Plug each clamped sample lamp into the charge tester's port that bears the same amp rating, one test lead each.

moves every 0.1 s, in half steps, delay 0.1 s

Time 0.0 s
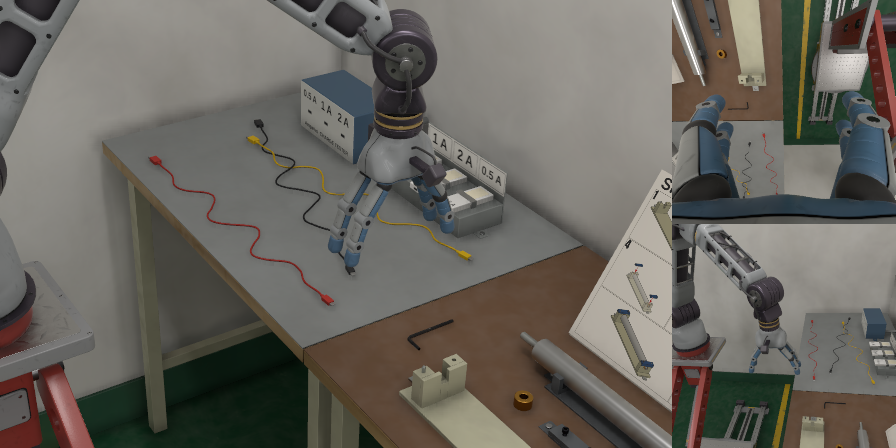C532 R523689553499600500416500445126t518426647i518574647m482574647r482426647e441580550

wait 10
B501500498
B505500491
B510500482
B516500473
B520500465
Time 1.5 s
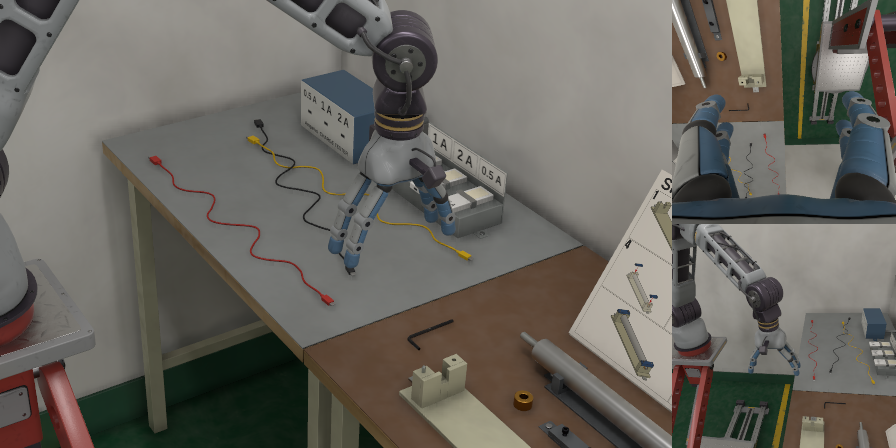C532 R523689551499600500415500448126t518426647i518574647m482574647r482426647e441580551

B525501456
B530502449
B535503442
B539506436
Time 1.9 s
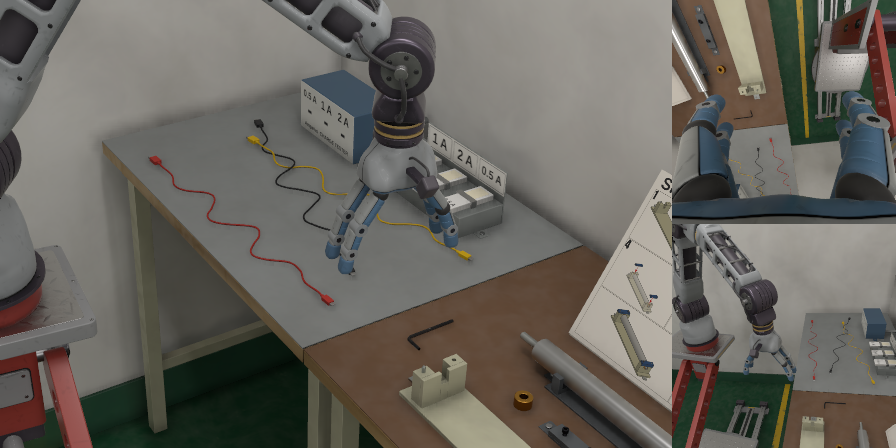C532 R523689546499600500409500459126t518426647i518574647m482574647r482426647e441580556

B542508431
B545510427
B547514424
B548518421
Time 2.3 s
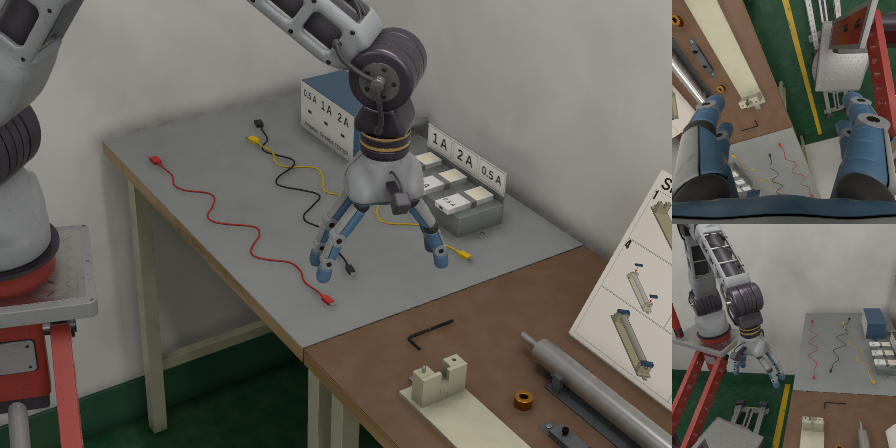C532 R517689537499600501402500479126t518426647i518574647m482574647r482426647e439580564

B548521419
B547524419
B545527420
B542529421
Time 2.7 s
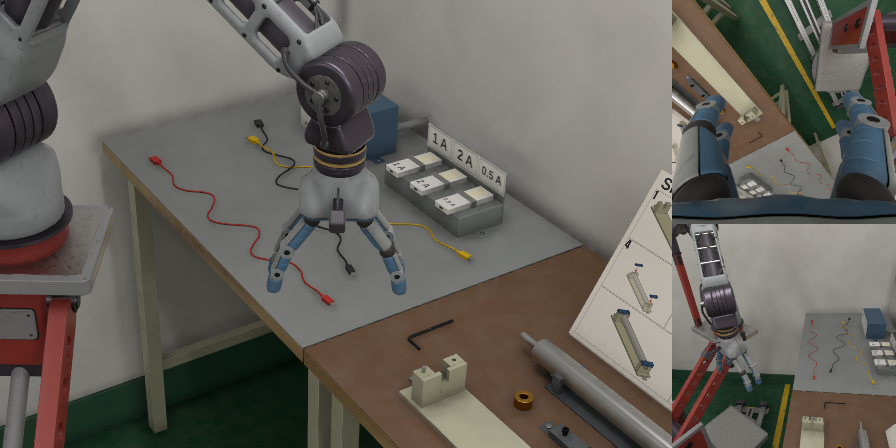C532 R503689528500600501400500503126t518426647i518574647m482574647r482426647e434580572

B539530423
B535530427
B530530432
B526528437
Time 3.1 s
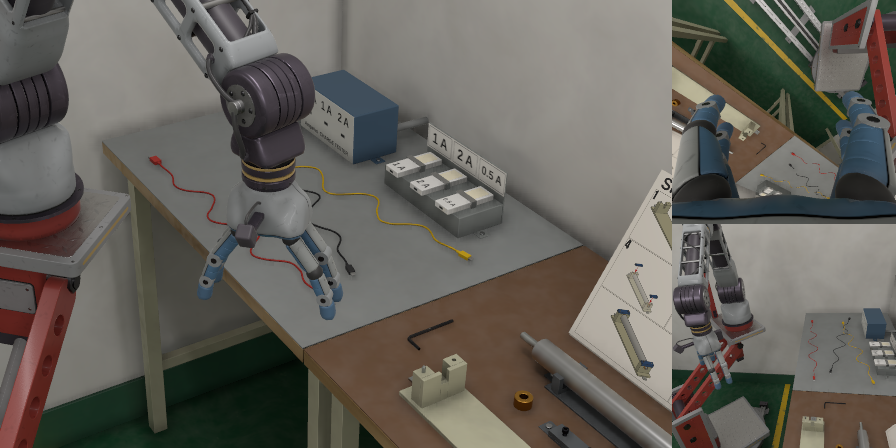C532 R483689519500600501404500527126t518426647i518574647m482574647r482426647e426580579

B522526443
B517524450
B514521458
B511517466
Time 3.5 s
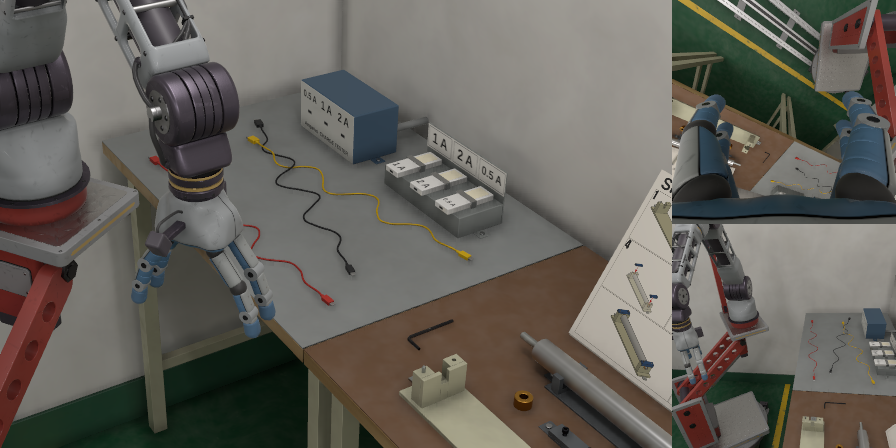C532 R465689513500600501410500543126t518426647i518574647m482574647r482426647e419580583

B508513474
B505508483
B502504492
hold
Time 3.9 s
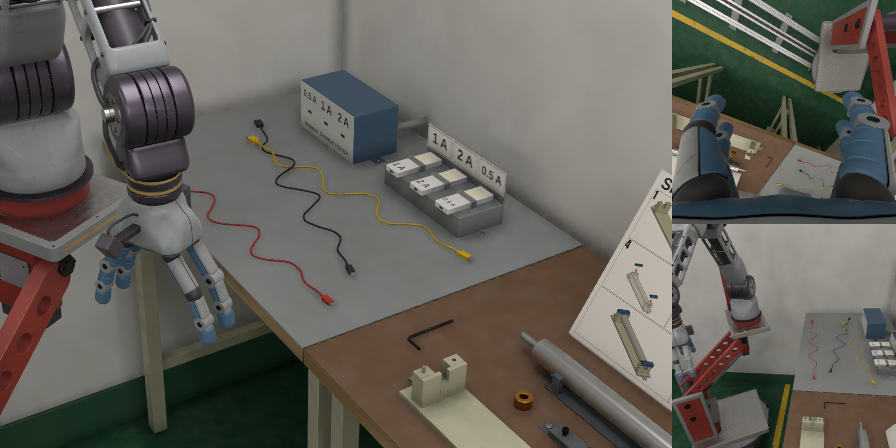C532 R455689512500600501414500551126t518426647i518574647m482574647r482426647e416580584

hold
R499506521500492500500t500501500
R499512544500482500500t500504500i500496500m500496500r500504500
R499516570500472500500t500507500i500493500m500493500r500507500
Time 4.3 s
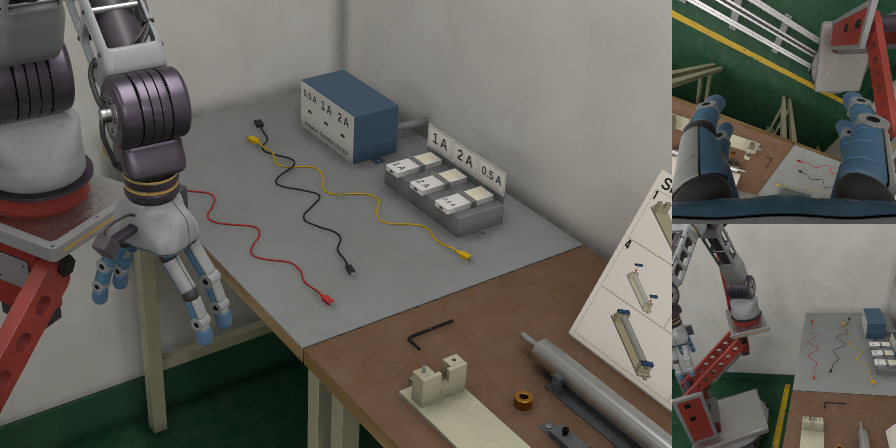C532 R455690513500600501413500549126t518426647i518574647m482574647r482426647e415580585

R499522589500462500500t500510500i500490500m500490500r500510500
R497526607497452501500t500510500i500489500m500489500r500511500
R496530617499444502500t500509500i500489500m500489500r500511500
R497530623500438500500t500506500i500489500m500489500r500511500
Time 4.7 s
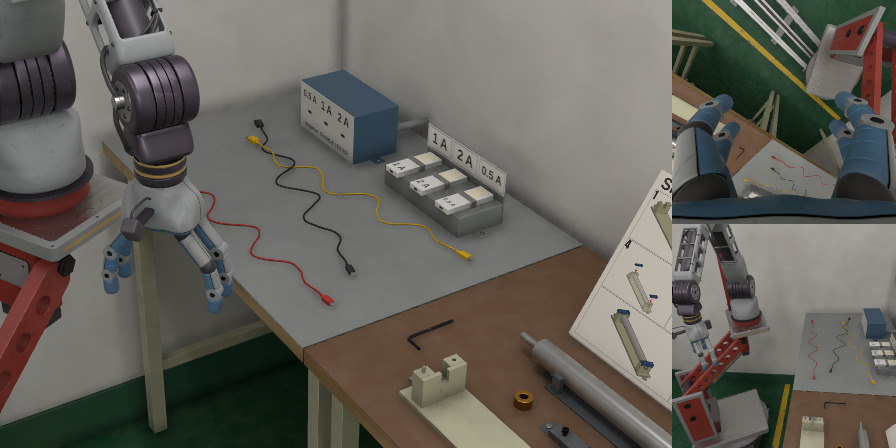C532 R455694532500600500403500523110t518437647i518563647m482563647r482437647e413575596

R498530621500434500500t500505500i500489500m500489500r500511500
R498530621500432500500t500505500i500489500m500489500r500511500
R498530621500428500500t500507500i500489498m500489498r500511498
R496530620500426500500t500508499i500489493m500489493r500511493
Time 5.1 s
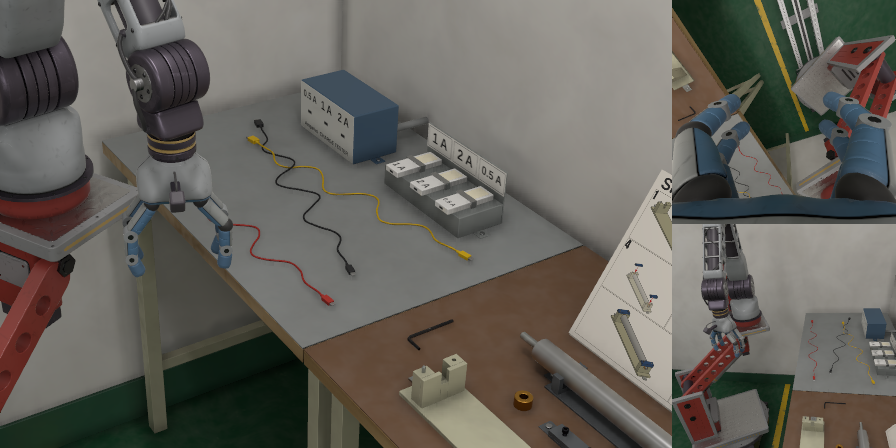C532 R454701559500600498404499473090t518445647i518550647m482550647r482450647e410570609

R496530620501426498500t500508500i500489489m500489489r500511489
R497530618501424498500t500508497i500490486m500490486r500511486
R499526608501428498500t500509494i500490489m500490489r500510489
R500516568501454498500t500509491i500490494m500490494r500510494
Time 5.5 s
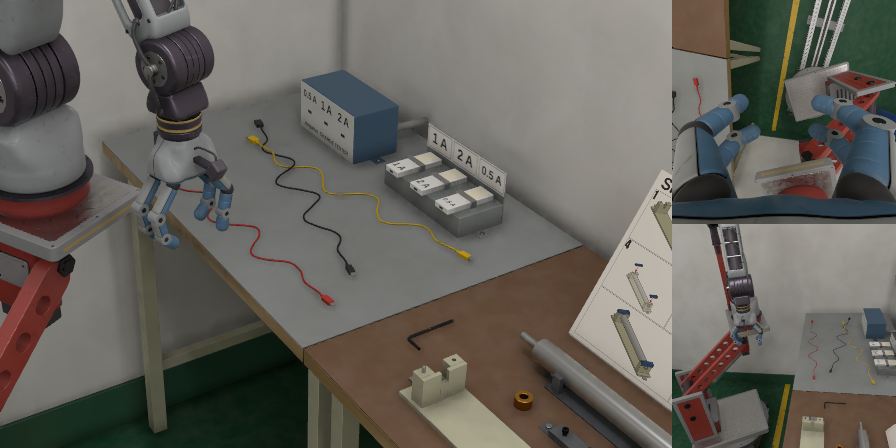C532 R453708585501600498434499425065t518454646i518535637m482535637r482465637e408568619

R500506523503484499500t500509488i500489498m500489498r500510498
R502500501503498499500t500510490i500495500m500495500r500505500
Rt500510493i500495500m500495500r500505500
Rt500508497
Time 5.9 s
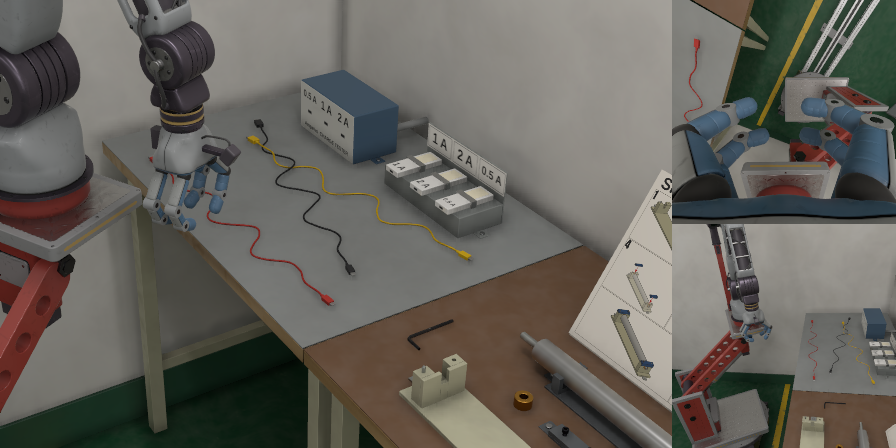C532 R453710594502600499451500413041t518467634i518524631m482524631r482476631e408567621

Rt500506499
Rt500505500
R502500501t500504500
R501502506500498500500
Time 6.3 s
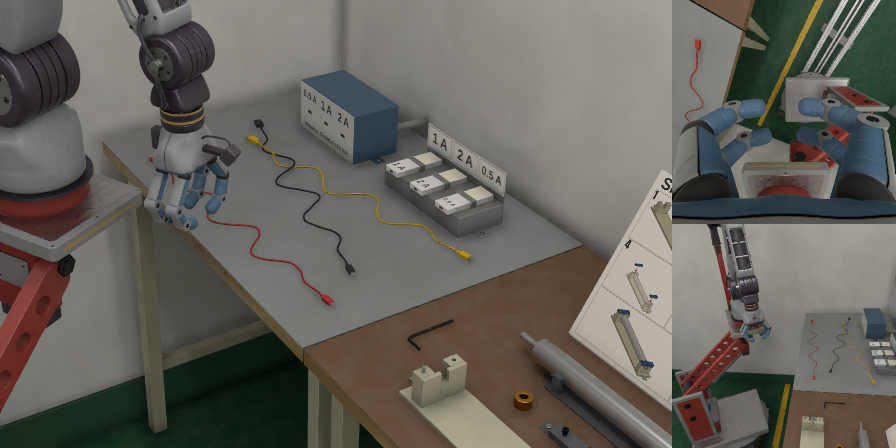C532 R453710594502600499451500413030t518476631i518522631m482522631r482478631e407567621

R501502506
R501500503499498502500
hold
hold
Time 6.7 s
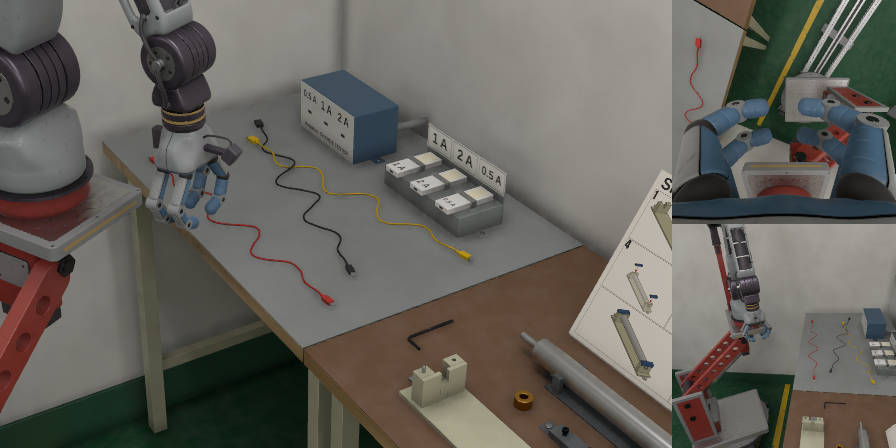C532 R454710595502600498452500412028t518478631i518522631m482522631r482478631e408568622

hold
R501502506502498501500
hold
R501500503500498500500
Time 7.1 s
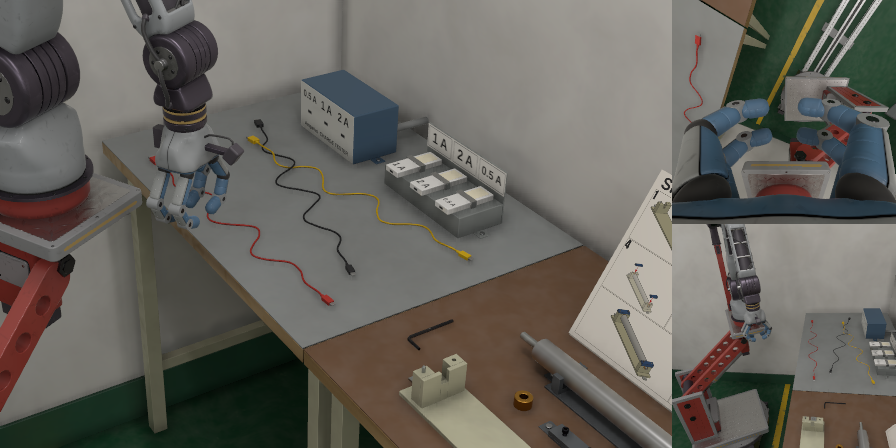C532 R454710595501600499453500412028t518478631i518522631m482522631r482478631e408568622

hold
hold
hold
R513504517500492500500
R528506538500484500500
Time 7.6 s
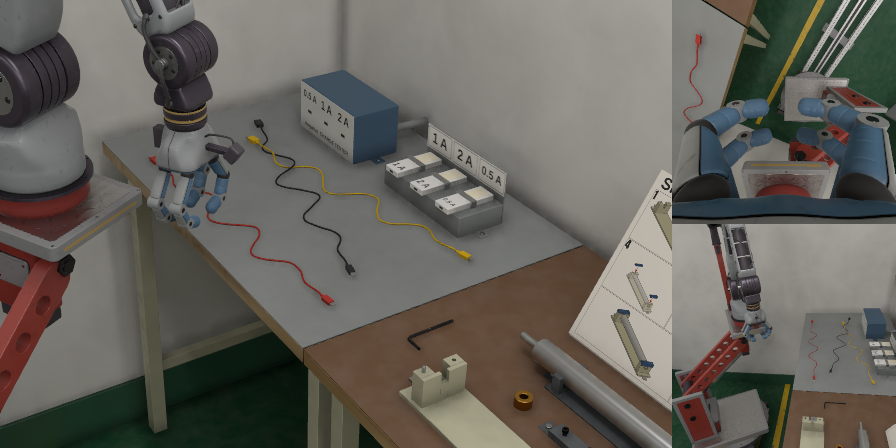C532 R454710595501600499453500412028t518478631i518522631m482522631r482478631e408568622

R543508560501472498500
R552510575501460498500
R564514591501450498500
R569516601501442498500
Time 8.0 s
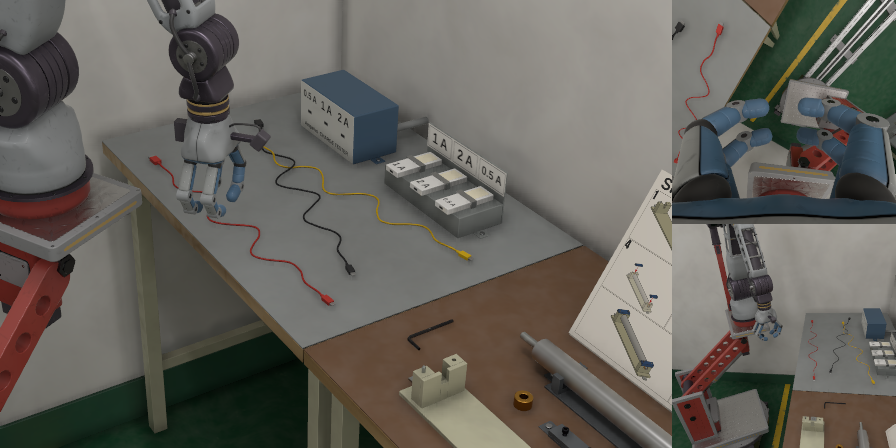C532 R463712607502600499472500404028t518478631i518522631m482522631r482478631e414569624

R571516605501434498500
R574516605501430498500
R574516605502426497500
R573516606502424497500
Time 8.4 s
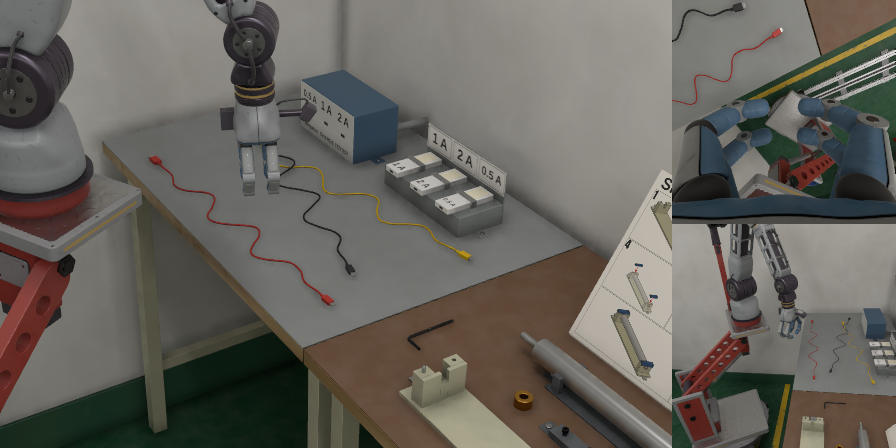C532 R478715630502600499520499402028t518478631i518522631m482522631r482478631e426572631

R571514603504422498500
R569516601504420498500
R560516601504420498500
R548518605503422499500
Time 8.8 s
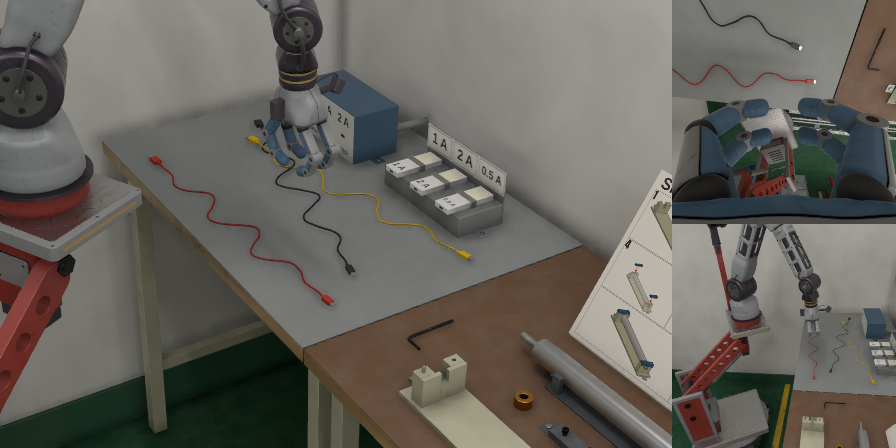C532 R494719652503600502571499430028t518478631i518522631m482522631r482478631e438578641

R530518608503422499500
R511520611503422499500
R490522607503422499500
R477524606503422499500
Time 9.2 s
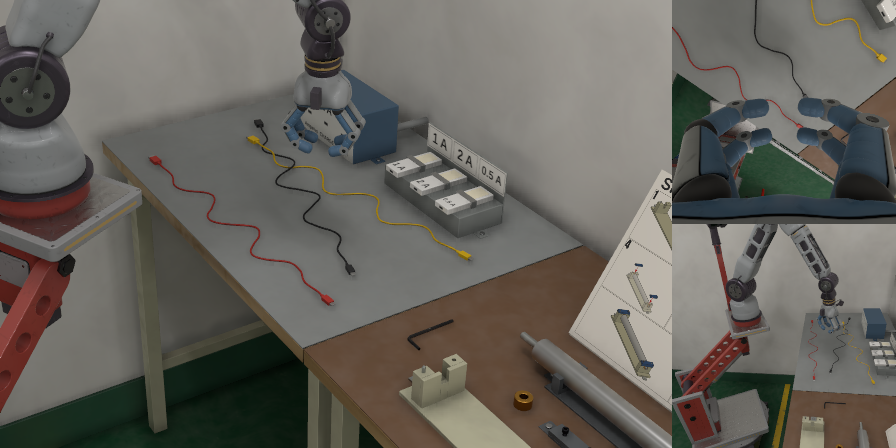C532 R500723676501600505598500482028t518478631i518522631m482522631r482478631e446584653

R468522605503422499500
R464522604504422500500
R462524603503422502500
R462524603502422501500
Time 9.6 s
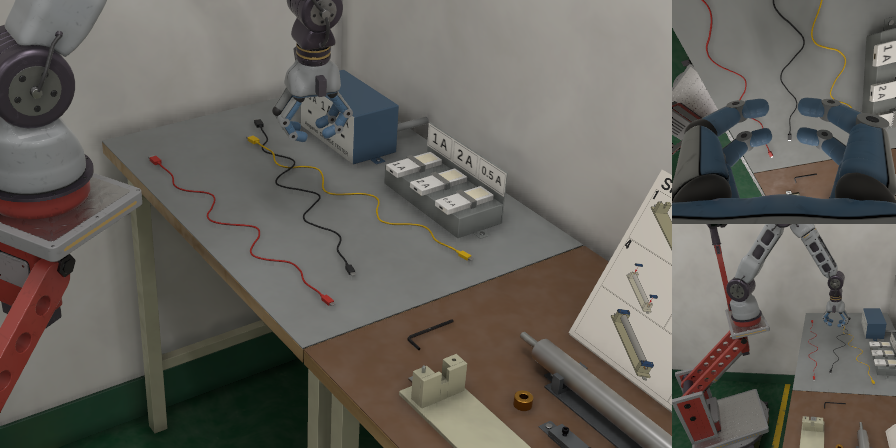C532 R494728699498600506591500540028t518478631i518522631m482522631r482478631e447589666

R461524608502422501500
R460524610502422501500
R459524611501422503500
R458524613501424503500
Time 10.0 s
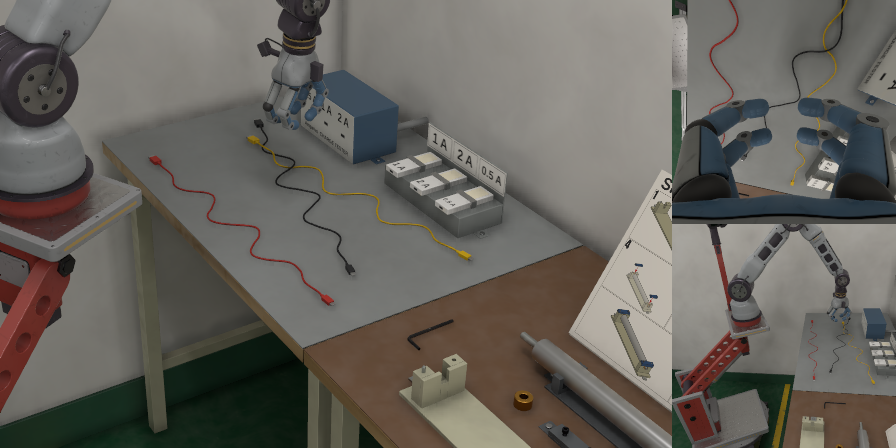C532 R486733722493600504553500585028t518478631i518522631m482522631r482478631e445596682

R457526615502426501500
R456526616502426501500
R456528616501428503500
R456532616501434503500
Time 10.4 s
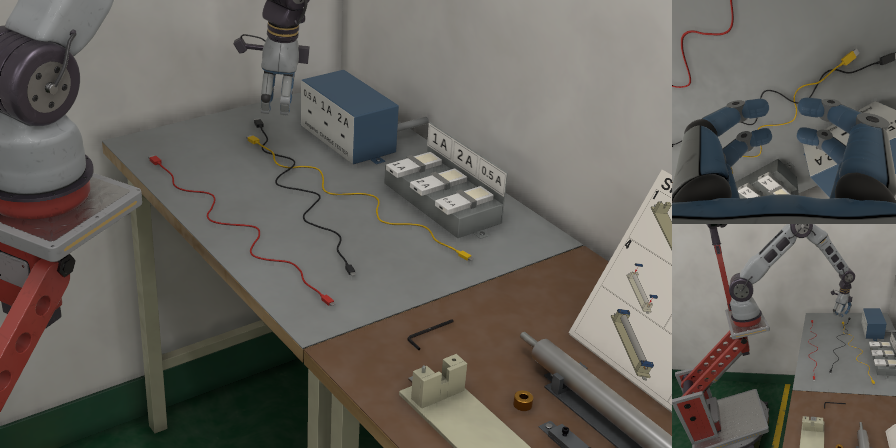C532 R476739747491600499497501600028t518478631i518522631m482522631r482478631e442606698

R459538611502440501500
R462544603502446501500
R469544584500456500500
R476540565500468500500
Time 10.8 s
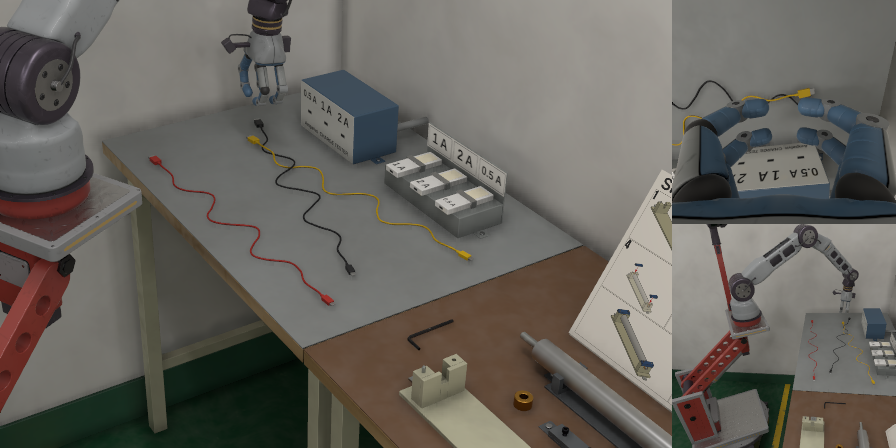C532 R467747772491599495452500588028t518478631i518522631m482522631r482478631e437622714

R484530544502480501500
R489522529502488501500
R492514516
R496508510
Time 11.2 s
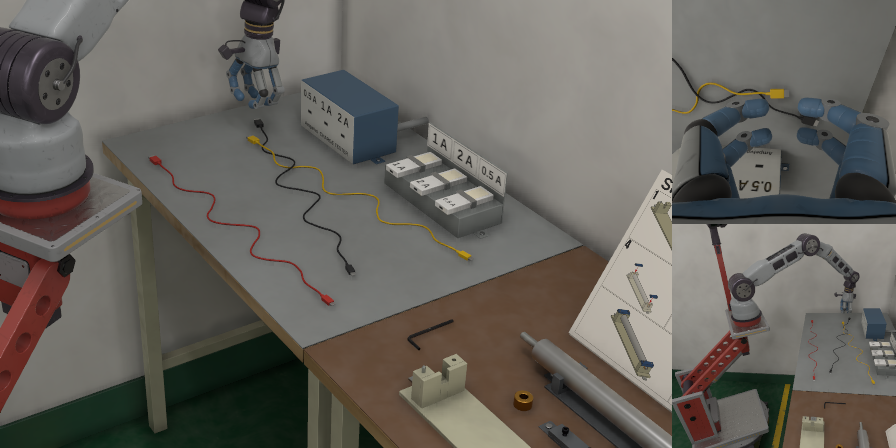C532 R464754782491599493437500578028t518478631i518522631m482522631r482478631e435633721

R500504504
hold
hold
hold
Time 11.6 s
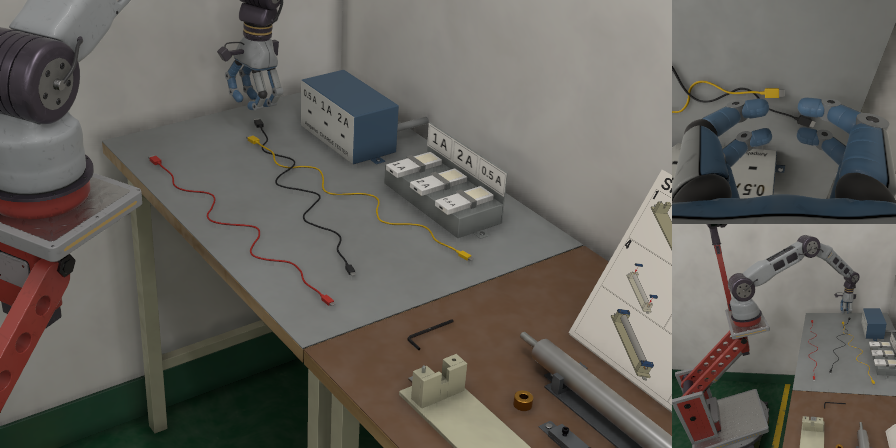C532 R463755784491599493437500578028t518478631i518522631m482522631r482478631e434635721

hold
R499510497499500502500t500503500i500496500m500496500r500504500
R500524493496502502500t500504500i500495500m500495500r500505500
R499532490495502504500t500504500i500495500m500495500r500505500
R498534492496502507500t500504500i500495500m500495500r500505500
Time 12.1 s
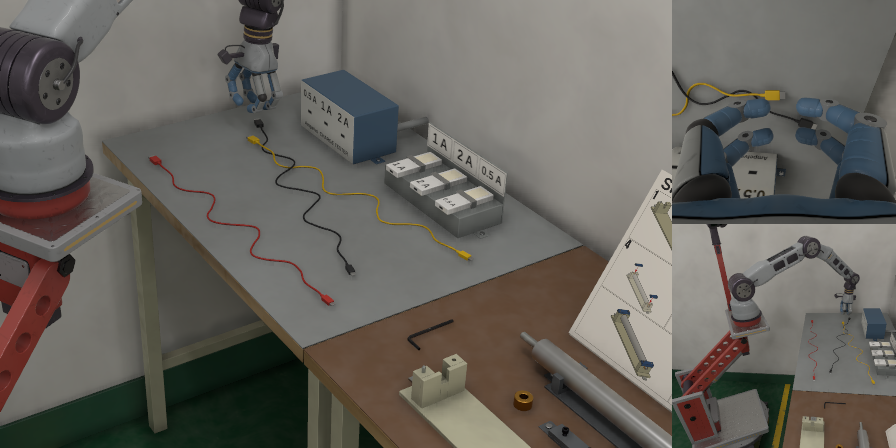C532 R463758783490599492438500578023t518480631i518519631m482519631r482481631e435637722

R500536493496502507500i500495500m500495500r500505500
R500536493494502506500t500503500i500495500m500495500r500505500
R500536493494502506500t500503500i500495500m500495500r500505500
R500536496496502507500t500504500
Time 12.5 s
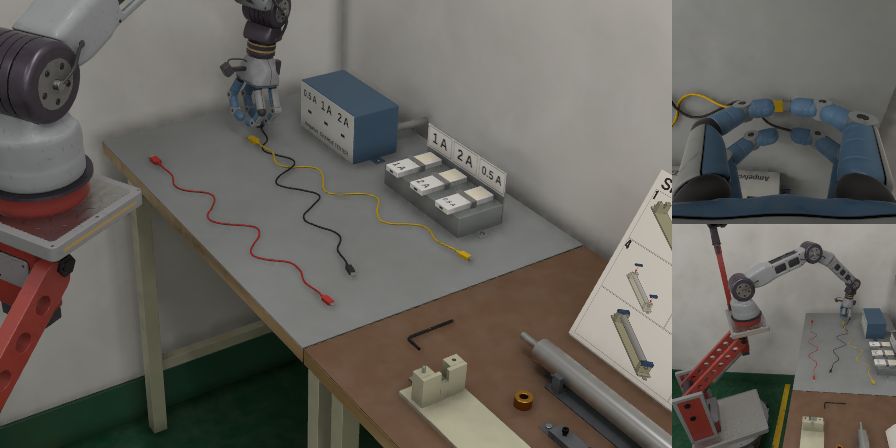C532 R463765781485598488439500579014t518484631i518514631m482514631r482486631e437644723

R499532497t500504500
R499528497t500500499i500499499m500499499r500501499
R501518498t500502498i500494497m500494497r500506497
R500512500t500501500i500499500m500499500r500501500
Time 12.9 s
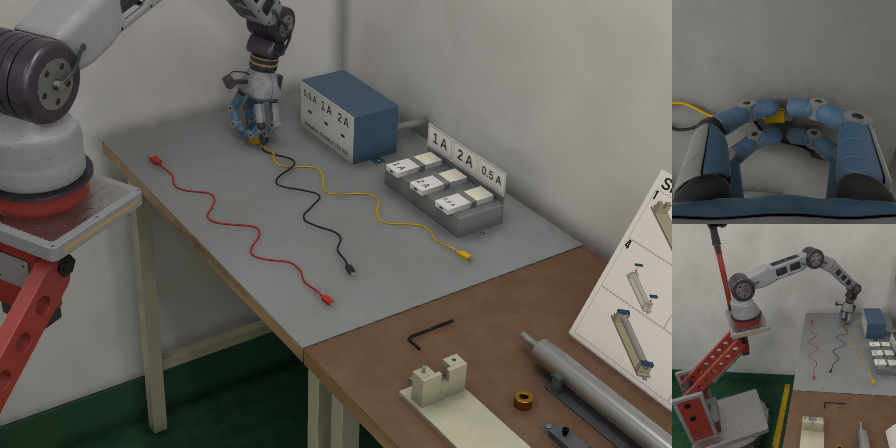C532 R462772780482597487439500579006t518488631i518510631m482510631r482490631e438651724

R500506500t500502499i500498499m500498499r500502499
Rt500504499i500495498m500495498r500505498
Rt500501501i500502501m500502501r500498501
Rt500500501
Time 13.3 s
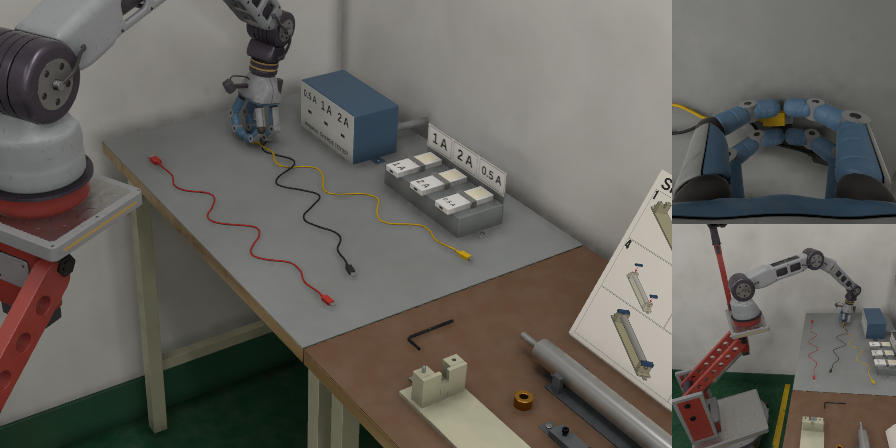C532 R462774780482598487439500579001t518490629i518507629m482507629r482493629e439652725

hold
hold
R498500499m500502501r500498501
R496498495
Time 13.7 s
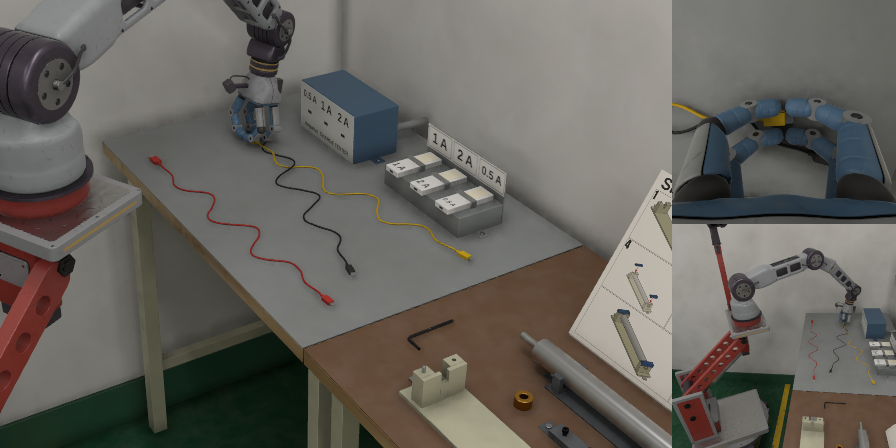C532 R462774780482598487439500579004t518490630i518510630m482509630r482491630e439652725

R491498485
R484498476
R478500467
R475500464m500499500r500501500
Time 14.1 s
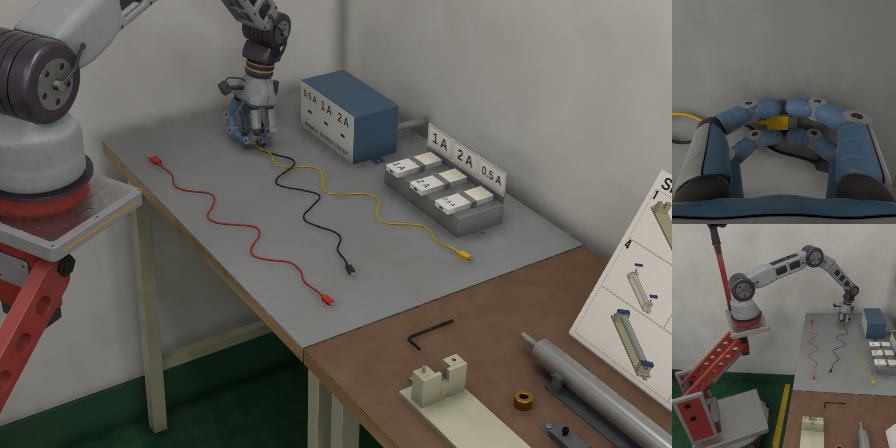C532 R460774776482598487439500579004t518490630i518510630m482511631r482490631e438648724

R474500463
R474500463
R478500467
R484500476
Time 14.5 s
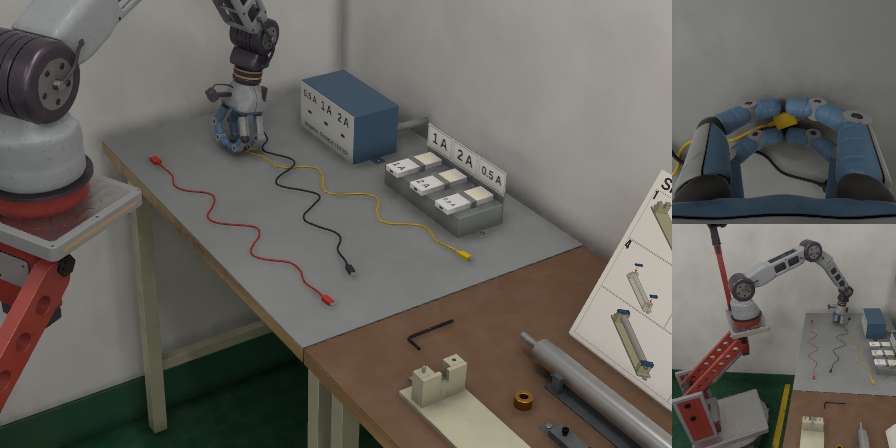C532 R454774768483598487439500579004t518490630i518510630m482510631r482490631e436641722

R491500488
Rr500499500
hold
hold
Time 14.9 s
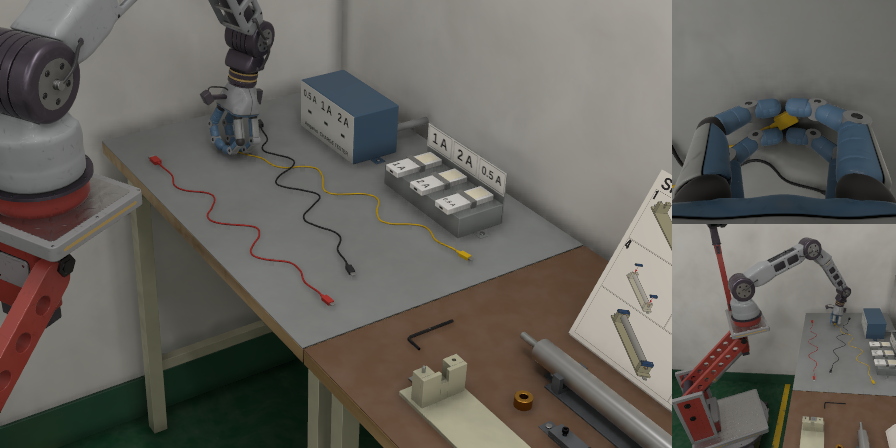C532 R453774766483598487439500579004t518490630i518510630m482510631r482490631e436638722

R500484500t500497500i500504500m500504500r500496500
R500468500500498500500t500493500i500507500m500507500r500493500
R504468498500488500500t500490500i500510500m500511500r500490500
R507478497501472498500t500491501i500509500m500510500r500491500
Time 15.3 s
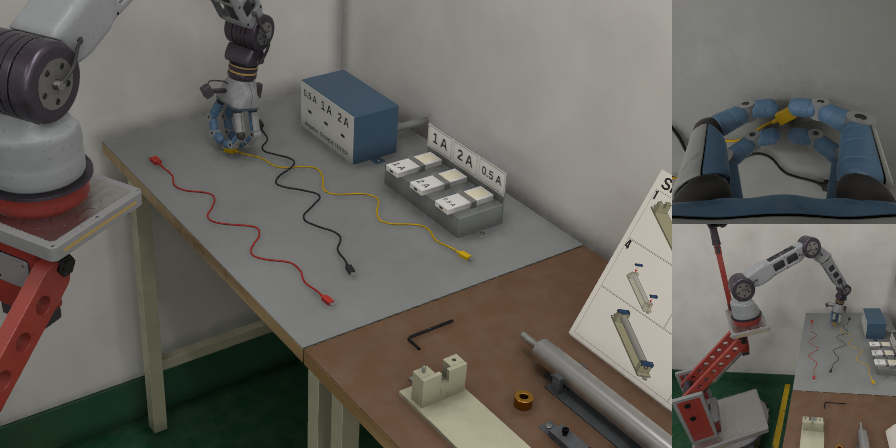C532 R453769766483598486438500578012t518485630i518514630m482514631r482486631e435635721

R504486498503450495500t500494500
R503490499505432496500m500503500
R503494499505424496500
R502496497507422497500i500501500
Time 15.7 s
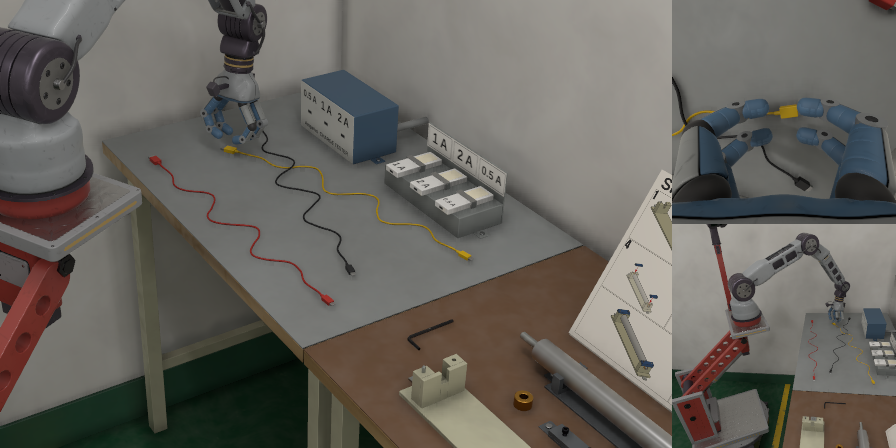C532 R454766765491598484412500547027t518478631i518521631m482522631r482478631e433632721

R501496498508422498500
R502496497508424498500
R504496498508424498500
R505496496507422500500
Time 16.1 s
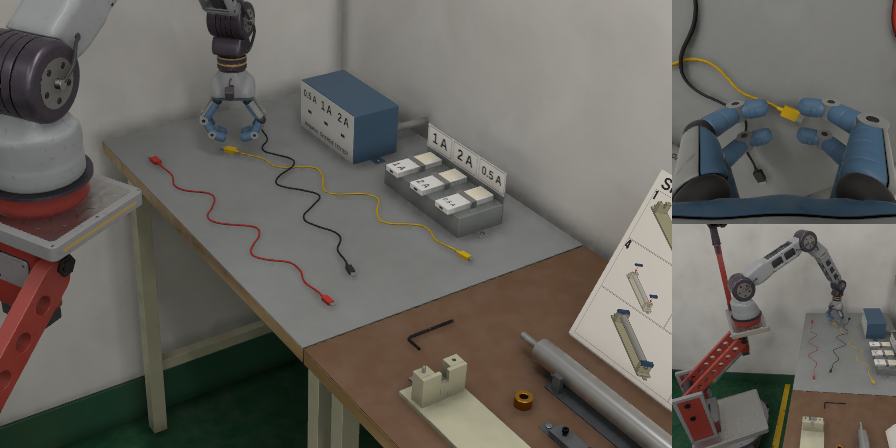C532 R455766765501599488401500489028t518478630i518522631m482522631r482478631e430628720

R505496496506422501500
R505496496507426504500
R509498494505436503500
R511498493503450502500
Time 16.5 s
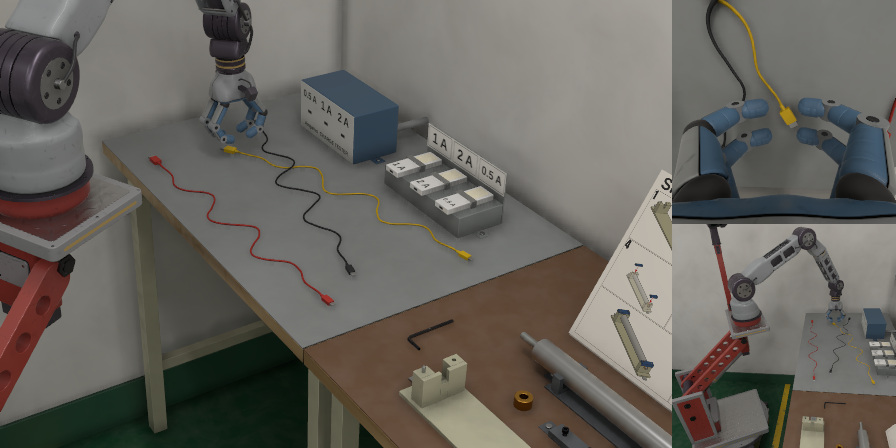C532 R456765764504600495422500437028t518478630i518522631m482522631r482478631e430624719

R510498495502472501500
R510498495
hold
R501498498499500502500
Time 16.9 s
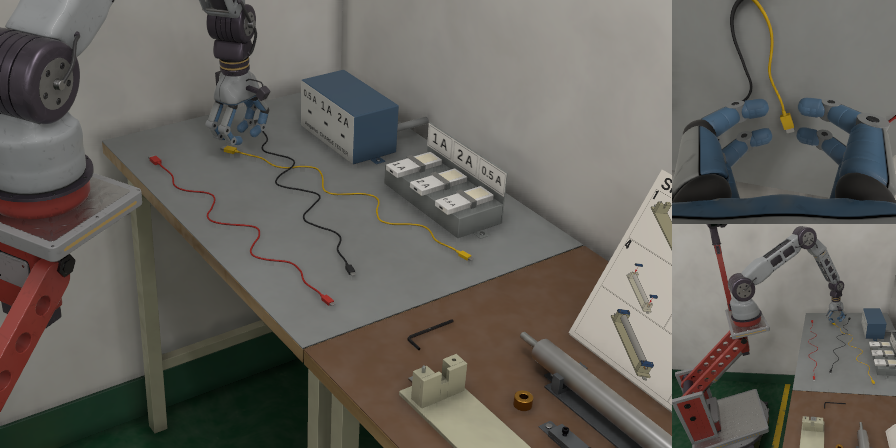C532 R458764763504600497434501425028t518478630i518522631m482522631r482478631e431623717

hold
hold
hold
R500502504501470498500
R496502510500448496500
